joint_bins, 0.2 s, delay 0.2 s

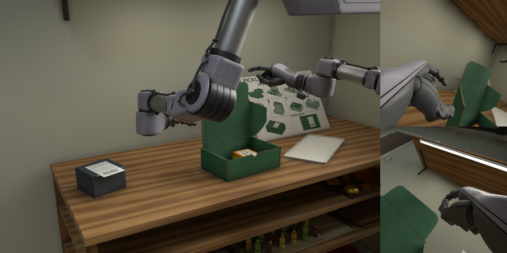R joints -28 -2 124 92 -28 -97, 415 -103 288, 81 33 -49, 40 31 86, 0, tips 34 78 96, 26 110 121, 5 40 65, -11 37 59, -27 36 55. L joints -5 23 89 108 -54 -35, 442 181 200, 4 -90 -43, -92 13 -36, 29, tips 15 -16 124, 23 -77 125, 5 -44 74, -11 -40 66, -27 -38 59. Torso joints 611. Base. Camera -658 817 525, 83 -48 -27, -51 -86 -3

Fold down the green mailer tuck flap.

152 128 79 197 101 53 0 128 128 128 128 128 128 128 128 128 128 128 128 128 128 128 128 128 128 128 128 128 76 128 128 128 128 128 128 128 128 128 128 128 128 128 128 128 128 128 128 128
